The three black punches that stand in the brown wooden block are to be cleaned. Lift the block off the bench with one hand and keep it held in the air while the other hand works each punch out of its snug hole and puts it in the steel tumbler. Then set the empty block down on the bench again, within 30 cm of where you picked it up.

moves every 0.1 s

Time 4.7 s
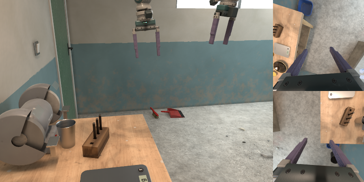C519 R512538475510599491401509494080e473455519 L586525476489599503584508553080e642468499

hold
R500500499
R499499496498500501500
R496499491496501502500
R494497484493502503500e499497495
R491495476491503504500e498494491
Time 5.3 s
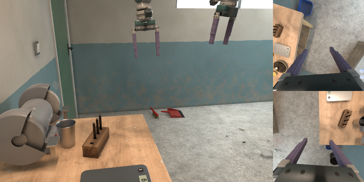C519 R511538472507599486400507495080e473455518 L586525476489599503584508553080e642468499

R489492468488503505500e497492489
R487489462485504505500e498492489
R487485457481504505500e497490489
R487479452478503505500e497489489
R487473449476502504500e496486488
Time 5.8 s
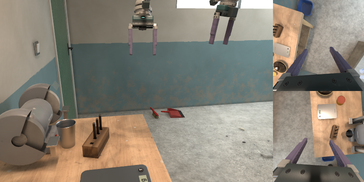C519 R505532454498592461400498500080e472451513 L586525476489599503584508553080e642468499

R489466447475501502500e496484489
R491460448474500501500e496482489
R494455450473498499500e496480491
R497452455474496498500e495477493
R499451461476493497500e495476496
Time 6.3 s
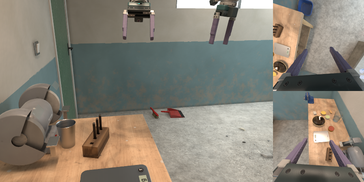C519 R501513430498568427400497500080e470442508 L586525476489599503584508553080e642468499

R502450469478491496500e495475499
R502454478481489495500
R503459488485487495500
R501467497490487496500
R500473504495487497500e496478512 Le501500500
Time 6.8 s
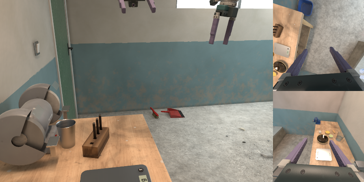C519 R502492421517545412402502482080e468430509 L586525476489599503584508553080e642468499

R498481511499488498500e496482516
R496487517502489498500e496484521
R491496523506492499500e497486522
R487504525509495500500e498489521
R481509527511499502500e498492522
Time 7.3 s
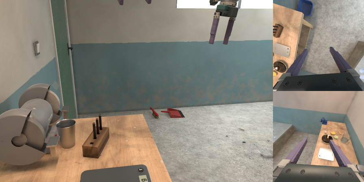C519 R499488429531548418405505468080e467423518 L586525476489599503584508553080e642468499

R475513529512502503500e500495525 Le500501499
R472516529512505503500e500498525
R468517528512508503500e501501525 Le500500500
R466518527511510503500e501504523 Le500501501
R466517526509512504500e502515529
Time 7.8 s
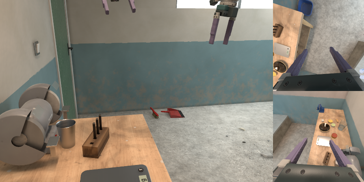C519 R486494441522563426403507476080e467422530 L586525476489599503584508553080e642469498

R467517525508514504500e502506521
R468516522507515504500e503507518
R469515520506515503500e503506515
R475513517504513503500e503510515
R479509515503512502500e503508513
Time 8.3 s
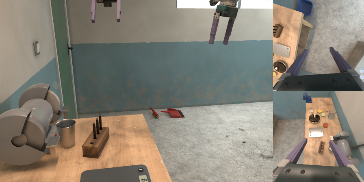C519 R471502453501573431400503501080e469426539 L586525476489599503584508553080e642469498

R482508513502511502500e502507511
R485507510502509501500
R489505507501507501500
R492504505501505501500
R495502503500503501500
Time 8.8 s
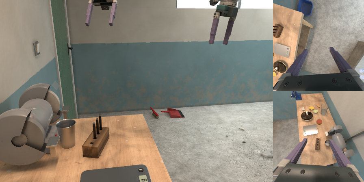C519 R464505458491574434401500515080e470429543 L586525476489599503584508553080e642468499

hold
hold
hold
R499497499503500500500 L499496498501498501500
R499493498506501499500 L498492496503495503500
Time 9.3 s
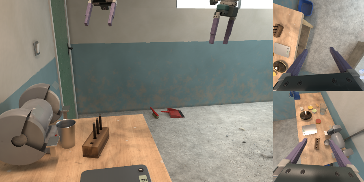C519 R463505458489575435401500516080e470429543 L586525476489599503584508554080e642468499

R499488496511501498500 L497484492505491506500
R501486495514500498500 L496479490506487509500
R501487495513500498500e497477476 L495474487508484510500
R502490497509500498500e499486485 L494472486509483510500
R501494498505500499500 L494471485509483511500
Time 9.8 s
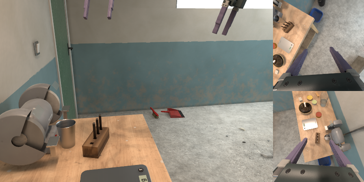C519 R463499456492586450401500517080e468418533 L583513470472595510567511573080e643466497

L494471485508483511500
L494471485508483511500
L494471485508483511500
L494471485509483511500
L494470484509483511500
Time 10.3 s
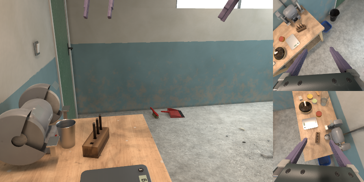C519 R464499456492587451401500516080e468417532 L581500463452587513542510590080e644464495

L493470484509483511500
L494471484508483511500
L494472485508484511500
L495473485507485510500
L496479488506488508500
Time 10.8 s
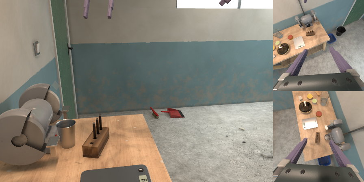C519 R464499456492587451401500516080e468418532 L578486455435576508515502599080e644462494

L498486492504492505500
L499493496502496503500
hold
hold
hold
R500501500 L500501500
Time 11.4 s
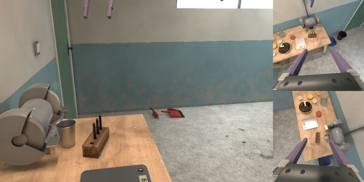C519 R463499456492587451401500516080e468418532 L578483454432573507510500600080e644461494

R500504500e500503500 L500503500e501502500
R500507500e500507500 L500507500e501506500
R500511500e500511501 L500511500e501511499
R500514500e500515501 L500515500e500515499
R500519500e500518501 L500519500e500519500
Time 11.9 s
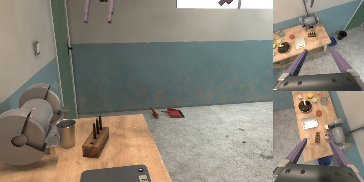C519 R463504456492587451401500516080e468421532 L578488454432573507510500600080e645465494

R500522500e500521500 L500522500e500522500
R500526500e500524499 L500526500e500525500
R500528500e500526499 L500528500e500526501
R500529500e499526499 L500529500e500526501
R500527500e500525499 L500527500e500525501
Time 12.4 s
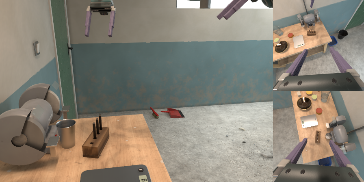C519 R463515456492587451401500516080e468433532 L577500454432573507510500599080e645476494

R500525500e500524500 L500525500e500525500
R500525500e500525500 L500525500e500525500
R500525500e500525501 L500525501e500525500
R500525500e500525500 L500525501e500525500
R500524500e500525500 L500525500e500525500
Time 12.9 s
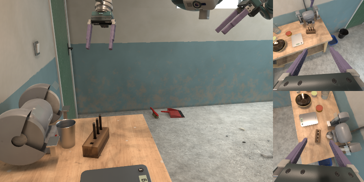C519 R463529456492587451401500516080e468445532 L577513454432573507510500599080e645489494

R500525500e500525500 L500525500e499525500
R500524500e500524501 L500524500e499524500
R500523500e500523500 L500523500e500523500
R500522500e500522501 L500522500e500522499
R500522500e500522501 L500522500e500522499
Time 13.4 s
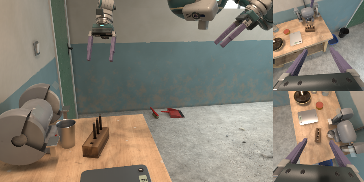C519 R463540456492587451401500516080e468456532 L577524454432573507510500599080e645500494

R500522500e500522501 L500522500e500522499
R500524500e500523500 L500524500e500523500
R500524500e500523500 L500524500e500523500
R500523500e500523500 L500524500e500523500
R500522500e500523500 L500522500e500523500
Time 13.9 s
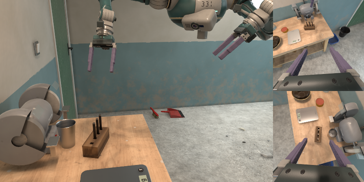C519 R463551456492587451401500516080e468467531 L577535454432573507510500599080e645511494

R500522500e500523501 L500522500e500523500
R500522500e500523501 L500522500e500523499
R500523500e500524500 L500524500e500524500
R500525500e500524500 L500524500e500524500
R500524500e500523500 L500523500e500524500
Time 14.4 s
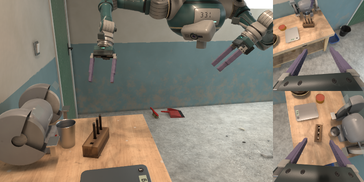C519 R463561456492587451401500516080e468478532 L577545454432573507510500600080e645522494

R500525500e500524500 L500525500e500524500
R500523500e500523501 L500523500e500524500
R501524500e500524500 L500525500e500524500
R500523500e500523500 L500523500e500524500
R500524500e500524500 L500524500e500524500
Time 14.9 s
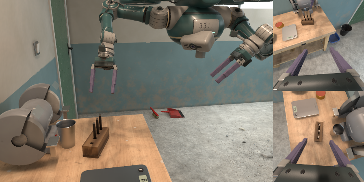C519 R463573456492587451401500516080e468490532 L577558454432573507510500599080e645534494

R500525500e500524500 L500524500e500524500
R500525500e500525500 L500525500e500524500
R500524500e500524500 L500524500e500524500
R500522500e500523501 L500523500e500523500
R500522500e500522501 L500522500e500523500
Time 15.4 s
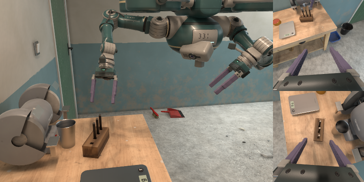C519 R463585456492587451401500516080e468501532 L577569454432573507510500600080e645545494

R500521500e500522501 L500520500e500522499
R500517500e501521503 L500517500e500521498
R500513500e501516503 L500513500e500516498
R500509500e500511502 L500509500e500511499
R500505500 L500505500
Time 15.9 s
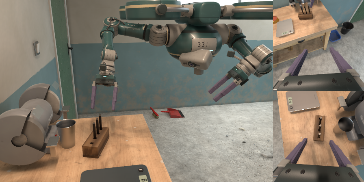C519 R464591456492587451401500516080e468510532 L577576454432573507510500600080e645554493

hold
hold
hold
R499508498
R499516497
R498526495500500499500
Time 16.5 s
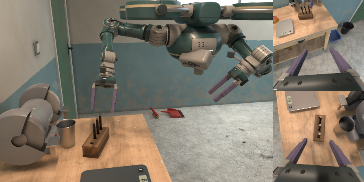C519 R463594455492587451401500516080e468511531 L577576454432573507510500600080e645554494

R498532494
R497530495
R498523496
R498512498
R499505499
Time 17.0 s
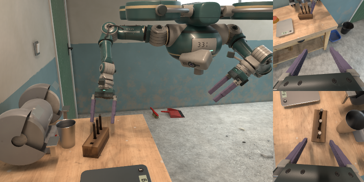C519 R462606453492587451401500516080e467516524 L577576454432573507510500600080e645554494

R500501500
hold
hold
R500505498
R499511495
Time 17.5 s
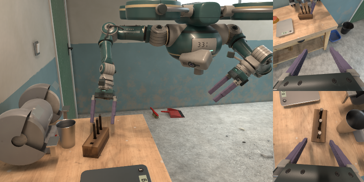C519 R462607453492587451401500516080e467517523 L577576454432573507510500600080e645554494

R498519490
R498525487
R498527486
R498524487
R498518491
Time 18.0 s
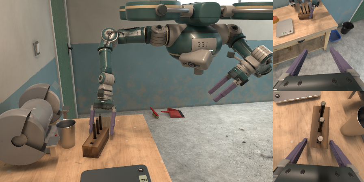C519 R461617447493587451401501516080e467523513 L577576454432573507510500600080e645554494

R499511494
R499505497
hold
hold
R500500500
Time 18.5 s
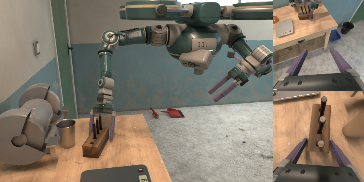C519 R461620446492587451401500516080e468525510 L577576454432573507510500600080e645554494

hold
hold
R500500500499500500460
R500500500499500500460
R500500500500500500460
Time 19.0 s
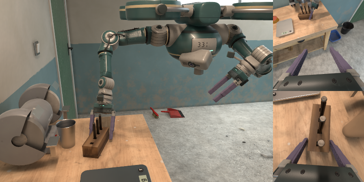C519 R461620446492586450401500516073e468525510 L577576454432573507510500599080e645554494

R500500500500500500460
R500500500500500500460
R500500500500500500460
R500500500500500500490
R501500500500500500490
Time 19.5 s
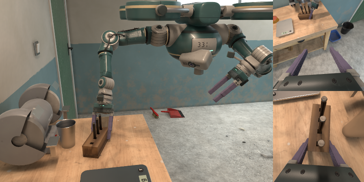C519 R461620446492586450401500516060e468525510 L578576454432573507510500600080e645554494

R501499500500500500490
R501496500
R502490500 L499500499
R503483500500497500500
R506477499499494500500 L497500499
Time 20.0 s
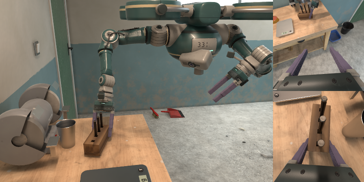C519 R462617446493587451401500514060e468524512 L577576454432573507510500599080e644554493

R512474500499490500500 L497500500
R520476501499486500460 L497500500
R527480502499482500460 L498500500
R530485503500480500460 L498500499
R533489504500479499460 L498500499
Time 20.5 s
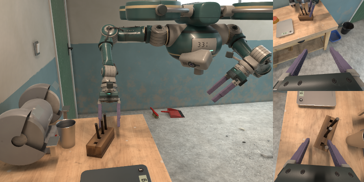C519 R471607447503586450400499492064e467519518 L576576454432573507510500600080e644554493

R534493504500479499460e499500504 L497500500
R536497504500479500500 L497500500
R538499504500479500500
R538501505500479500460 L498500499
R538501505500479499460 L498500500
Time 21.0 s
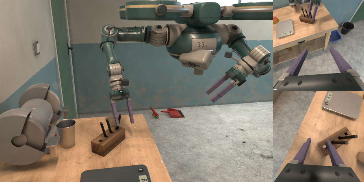C519 R489605449522586455410499456050e467519518 L575576453432573507510500599080e643554493

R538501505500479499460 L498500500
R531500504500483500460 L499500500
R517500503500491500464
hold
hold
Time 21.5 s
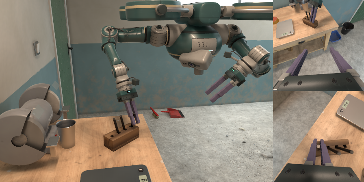C519 R499605450530586459420500440009e467520516 L574576453432573507510500599080e642554493

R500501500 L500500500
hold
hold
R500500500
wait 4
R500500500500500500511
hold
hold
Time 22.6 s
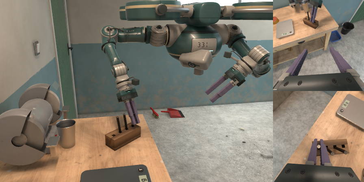C519 R499605450530586459420500440009e467520516 L574576453432573507510500599080e642554492

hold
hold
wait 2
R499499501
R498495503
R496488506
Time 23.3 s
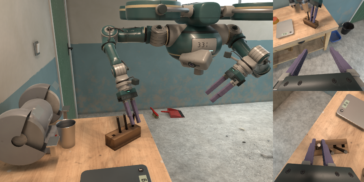C519 R499605450530586459420500440020e467520517 L574576453432573507510500600080e642554492

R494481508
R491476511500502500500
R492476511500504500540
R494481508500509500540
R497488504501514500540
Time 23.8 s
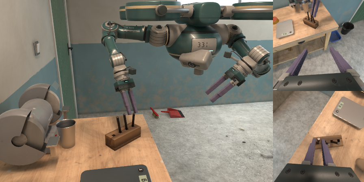C519 R496595454529586458418500443020e467514526 L574576453432573507510500599080e642554492

R499494502501518500540
R501498500501520500540
R501500500501521499540
R502500499501521499534
R501499499501522500500
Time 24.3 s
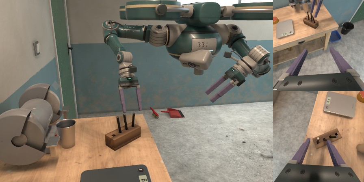C519 R496593455515587453405500470059e467514527 L574576453432573507510500599080e642554492

R501499499500522500500
R500499499500522500500
R500499500500521499500
R501499500501521500500
R501499500501522500500
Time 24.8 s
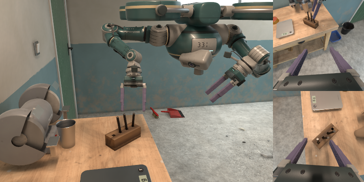C519 R496593455498587451400501505080e467517524 L574576453432573507510500599080e642554492

R501500500501522500500
R501501501501521500500
R501506501501521500500
R501512502501521500500
R500520503501522500500
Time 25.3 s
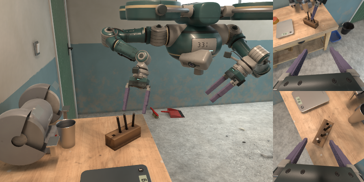C519 R496595455480588457409500542080e467522513 L574576453432573507510500600080e642554492

R500525504501521500500
R500528504500520499500
R500525503500517500500
R500520503500513500500
R501512502501509500500
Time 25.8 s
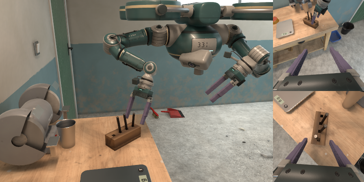C519 R496606457468588465426500567080e472528500 L574576453432573507510500600080e642554492

hold
hold
hold
R499505498
R498510497
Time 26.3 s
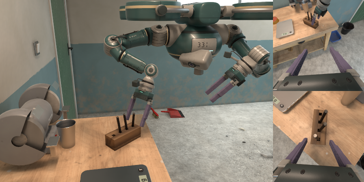C519 R496608457467588467429500570080e472529499 L574576453432573507510500600080e642554492

R496518496
R495522495e504505493
R495524494499500499500e505505492
R496522494
R496517496
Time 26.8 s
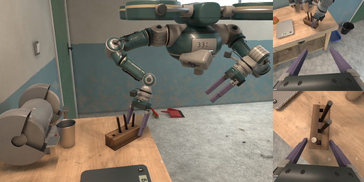C519 R494619454467588466429501570080e474532496 L574576453432573507510500600080e642554492

R497511498
R499505498
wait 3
R500500501500500500460
R500500501500500500460
R500500500500500500460
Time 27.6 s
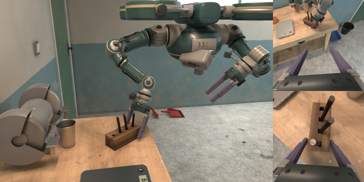C519 R494621454468588466429501570080e475533495 L574576453432573507510500600080e642554492

hold
R500500500500500500460
R500500500500500500460
R500500500500500500490
R500500500500500500490
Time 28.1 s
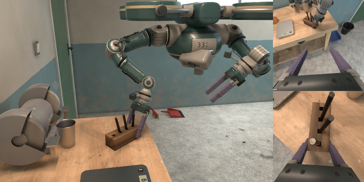C519 R493621454467588466429500570060e475533495 L574576453432573507510500600080e642554492

R500499500500500500490
R500497500
R500493500 L499500500
R501488499500498500500 L498500499500499500500
R501484497499496501500 L497500498
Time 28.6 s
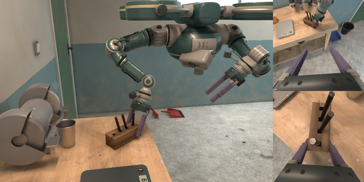C519 R494619454468589467428500570060e474532496 L574576453432573507510500600080e642554492

R502483496499492501500 L497500498500498500500
R504483496499489501500 L497500497500498500500
R506485496499485501500 L496500497500498500500
R508488495499483500500 L496500497500498500500
R508491494499481500500 L496500498500498500500
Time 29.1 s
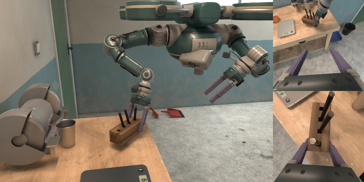C519 R496613453474589462418500557060e472529500 L573576452432573505507500600080e641554492

R509491494499480501500 L496500498500498500500
R509491494499480501500 L496500497500498500500
R509491494499480501500 L496500497500498500500
R508491494499480500500 L497500497500498500500
R509492495498480500500 L497500497500498500500
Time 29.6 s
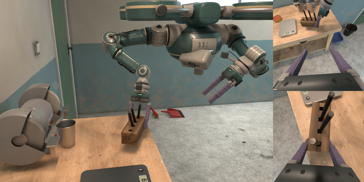C519 R501609450489589455403500523060e470526505 L571576451432573502503500600080e640554492

R508492496498481500500 L496500497500498500500
R509492495499481501500 L496500497499498500500
R509492495499480501500 L496500498499498500500
R509493494499480500500 L496500498500498500500
R509495495498480500500 L496500498500498500500
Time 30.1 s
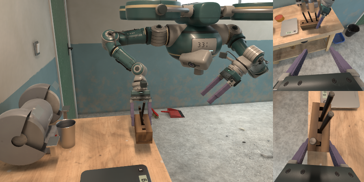C519 R505606448505588454400500490060e468524508 L569576450432573500500500600080e639554492

R510496495498481500500 L496499497500498500500
R511497495498480500500 L497499497500498500500
R511498495499481500500 L497500497500498500500
R511498495499480500500 L496500497500498500500
R511498495499480500500 L496500497500498500500
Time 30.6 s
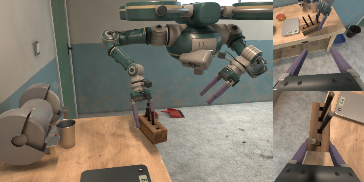C519 R510606446519588457409500459060e469524508 L568576449432573498497500600080e638554491

R511498495498480500500 L496500497500498500500
R510498495498480500500 L497500497500498500500
R510498495499480500500 L496500498500498500500
R510498495499480500500 L496500498500498500500
R510498495499481500500 L496500497500498500500
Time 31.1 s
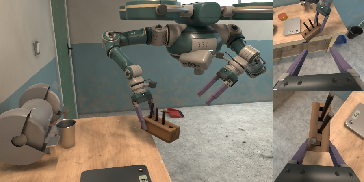C519 R516606444532588466427500431060e470525504 L566576448432573496494500600080e637554491

R510498496499480500500 L497500497500498500500
R510498496499480500500 L497499497500498500500
R510499496499480500500 L497499497500498500500
R510499496499480499500e507502484 L496500497500498500500
R510498496499480499500e508501483 L496500497500498500500
